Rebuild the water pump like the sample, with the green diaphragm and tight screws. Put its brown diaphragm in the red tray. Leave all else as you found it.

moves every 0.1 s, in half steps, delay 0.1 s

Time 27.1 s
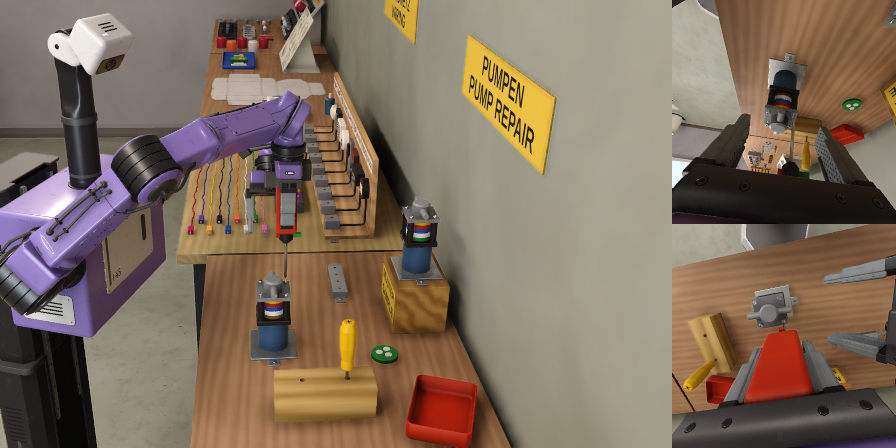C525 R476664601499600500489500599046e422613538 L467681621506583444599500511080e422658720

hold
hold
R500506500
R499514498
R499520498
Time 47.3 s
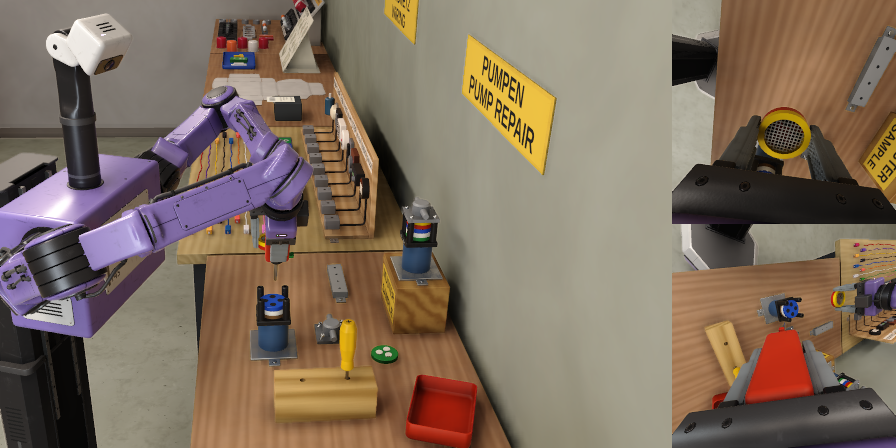C525 R475652549493583555491444583046e406626481 L466697636500600499598500519057e430641713

L496614514
L498612501
L498610501
L498600501
L499586503
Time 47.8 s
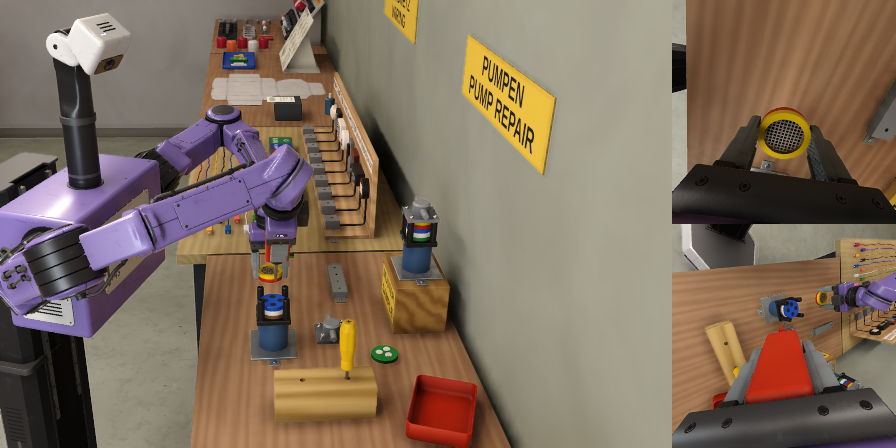C525 R475652549493583555491444583046e406626481 L465722641499600500598500519057e430652716

L500562500
L499540498
L499520498
hold
hold
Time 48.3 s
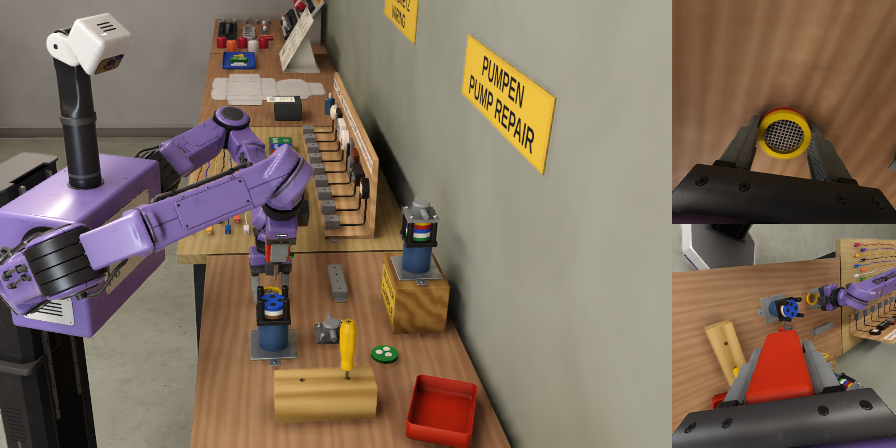C525 R475652549493583555491444583046e406626481 L465735641500600500598500519057e434652714

hold
L498500501500498500511
hold
hold
hold
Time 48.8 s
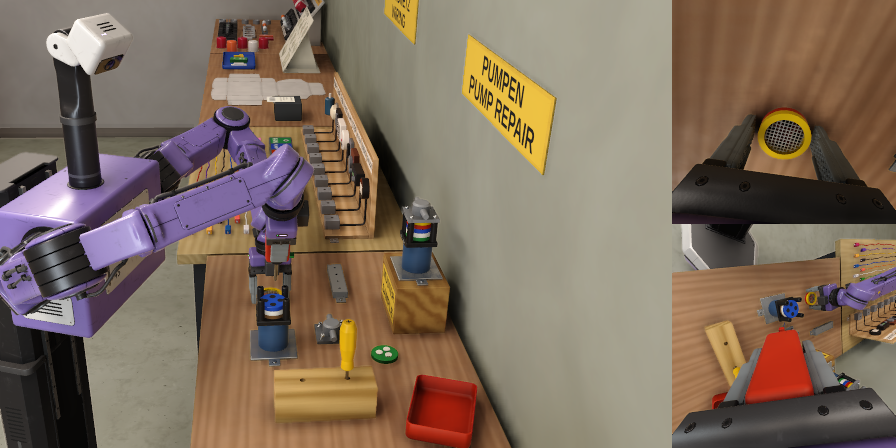C525 R475652549493583555491444583046e406626481 L465736641500600500598500520068e434652714

L500494500500500500524
L500482500
L502466489
L504448469
L505440443
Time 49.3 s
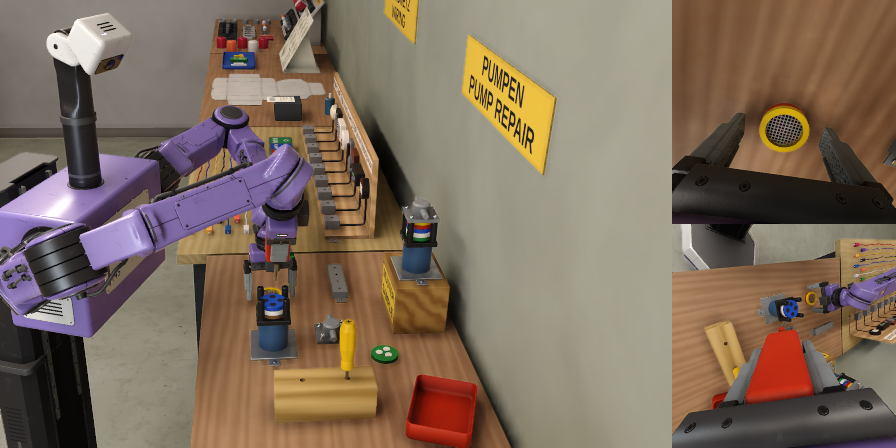C525 R475652549493583555491444583046e406626481 L465732640500600500598500520092e434652714

L509442416
L510450397
L511454388
L511454386498500501500e559442397
L511456386e551456397
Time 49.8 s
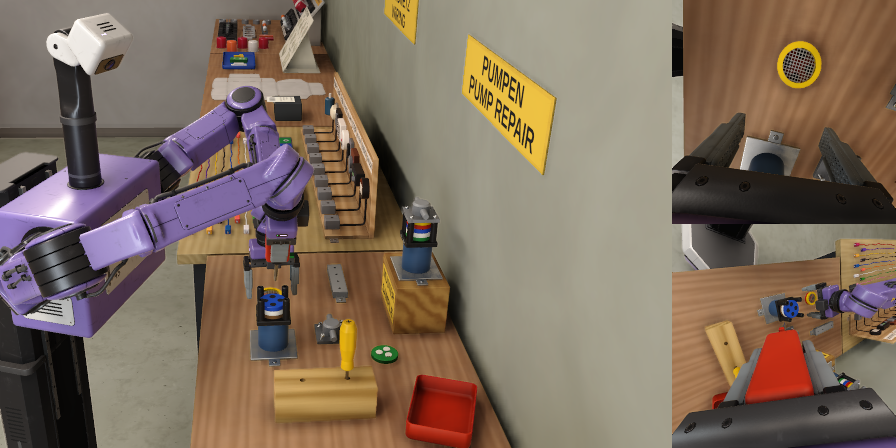C525 R475652549493583555491444583046e406626481 L467720620500600501598500520092e447635697

L510462389e544466402
L512470394
L509480412
L507488436
L504494465
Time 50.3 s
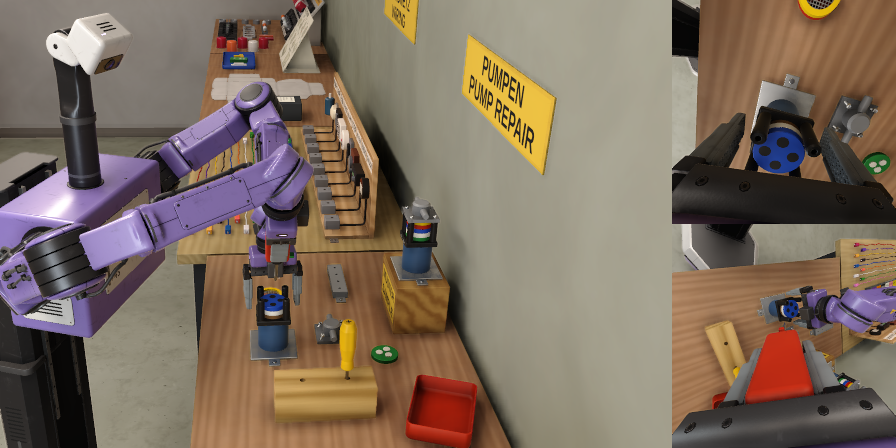C525 R475652549493583555491444583046e406626481 L470713597500600501598500520092e456626675

L501496485
hold
hold
hold
hold
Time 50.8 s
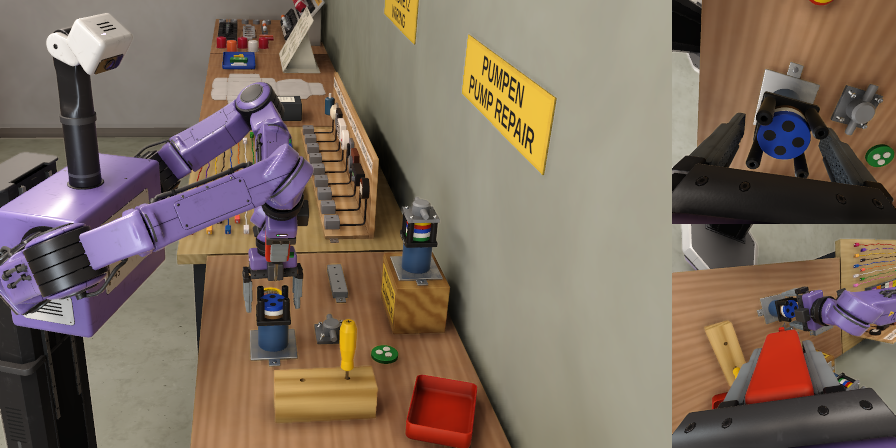C525 R475652549493583555491444583046e406626481 L470712594500600500598500520092e457625670

L500500500500500500462
hold
hold
hold
L500494500500500500495
L501482502
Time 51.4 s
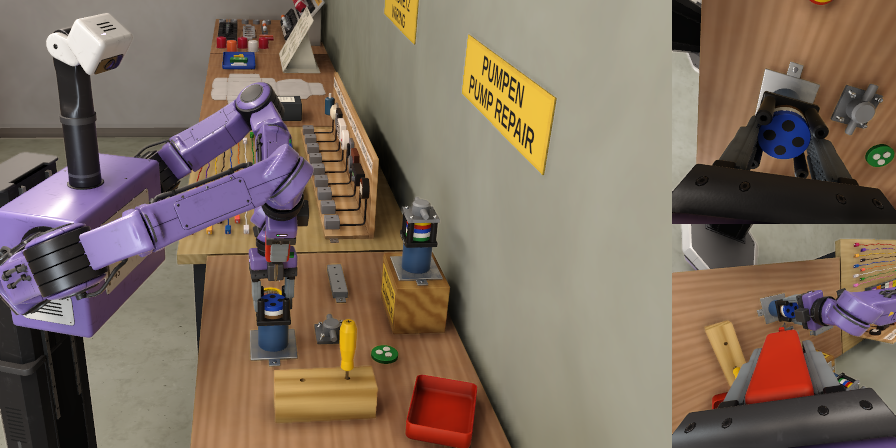C525 R475652549493583555491444583046e406626481 L470712594500600500598500520057e457625670

L501460502
L501432502e480480516
L498414511e473476526
L496408531e465478544
L492428560
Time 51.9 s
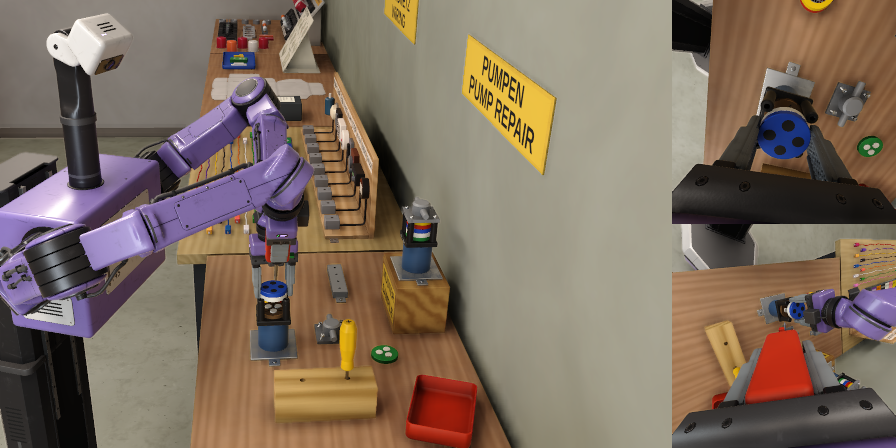C525 R475652549493583555491444583046e406626481 L470702594500600499598500520057e454622673

L490458591
L488494610
L488522617e456550609
L489552601
L491582575
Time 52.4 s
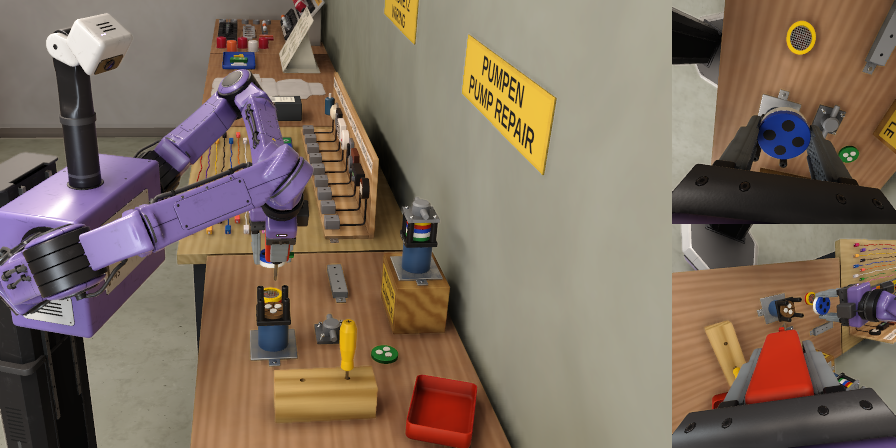C525 R475652549493583555491444583046e406626481 L468693613500600499598500520057e444624693

L493604545
L497612520e519548512
L498612507e528544496
L498612501
L498604501
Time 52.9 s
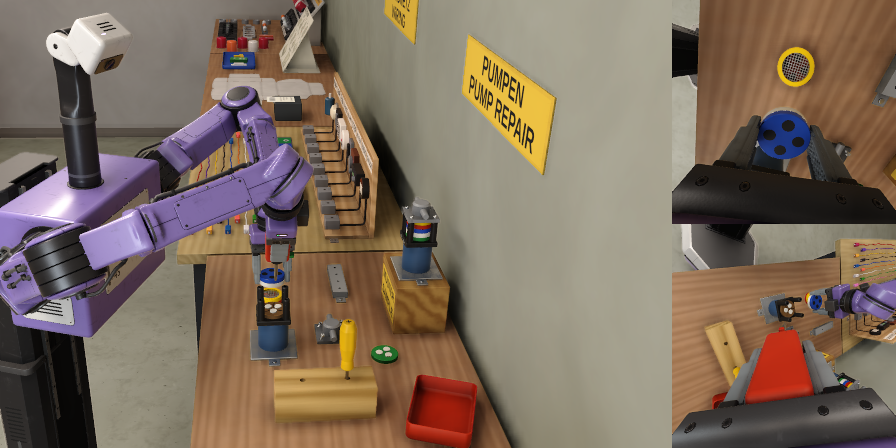C525 R475652549493583555491444583046e406626481 L467715623499600500598501520057e444636701

L498590501
L500570500
L499548498
L499526498
L498510501
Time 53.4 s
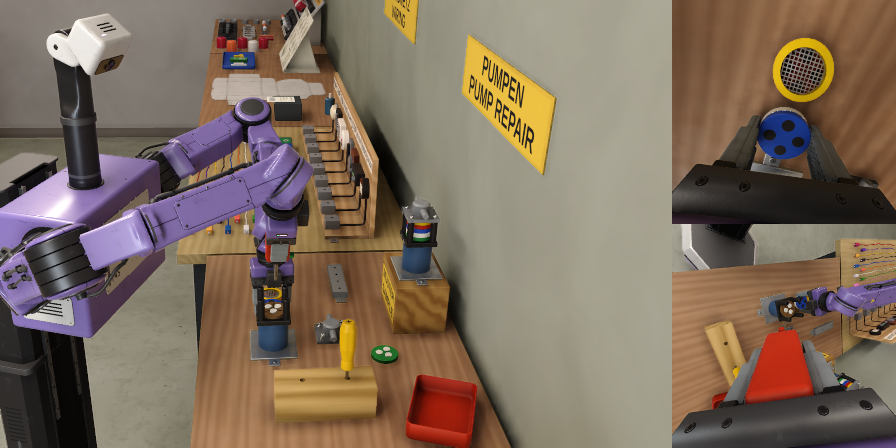C525 R475652549493583555491444583046e406626481 L467734623499600500598501520057e451642697

hold
hold
L500500500
hold
L500500500500502500511
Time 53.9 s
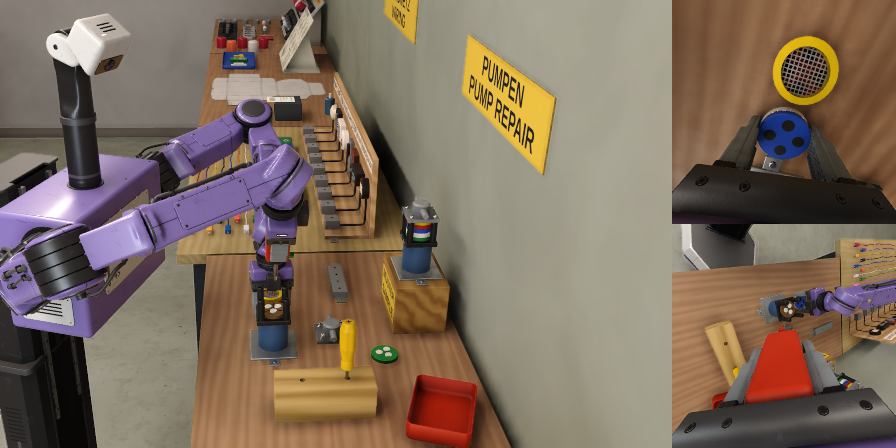C525 R475652549493583555491444583046e406626481 L467735623500600500598500520057e451642697

hold
hold
hold
L500496500500498500524e498506507
L500486500
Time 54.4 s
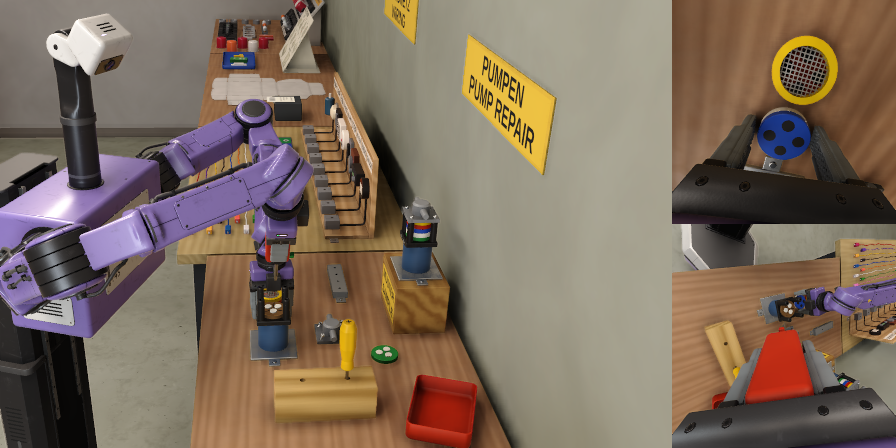C525 R475652549493583555491444583046e406626481 L467736624500600500598500519068e451642697

L500468494500500500500
L500450481500504500500
L503436461499506498500
L507434436500510500500
L509438416500512500500e530456430
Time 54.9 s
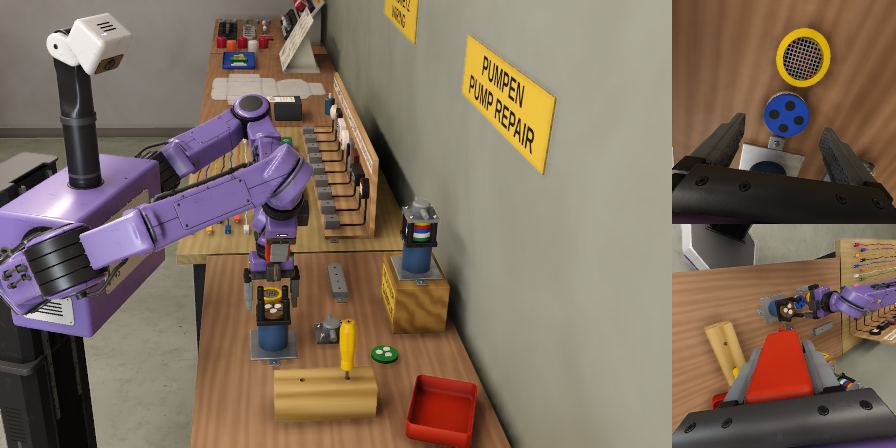C525 R475652549493583555491444583046e407626481 L467726619500600500598500518092e450639696

L509446406500512500500e536462415
L509456406500508500500e532470417
L509466410e528476418
L506478426498502501500
L505488447
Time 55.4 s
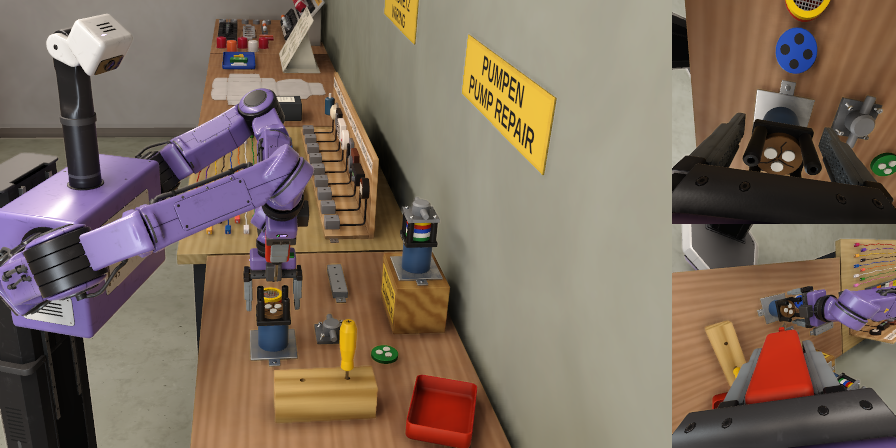C525 R475652549493583555491444583046e406626481 L470716599500600500599500511092e457631678

L505494471
L502498489
hold
hold
hold
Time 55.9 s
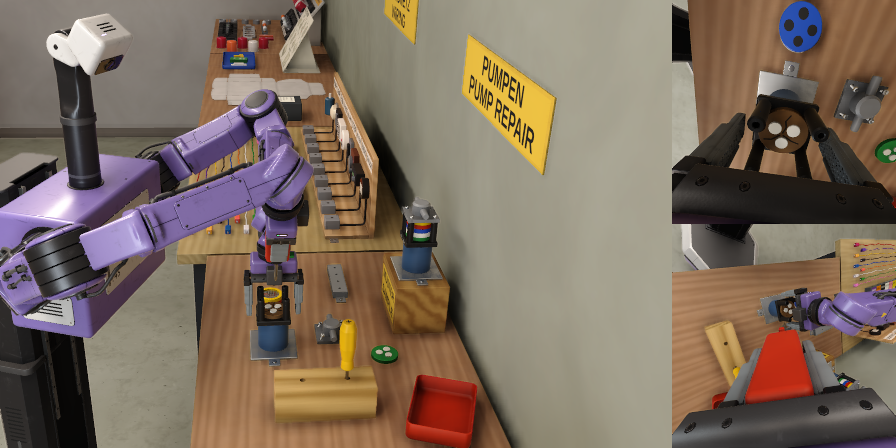C525 R475652549493583555491444583046e406626481 L470715593500600500599500511092e459629671

L500500500500500500462
hold
hold
L498500501500500500495
L498498501
L498490501
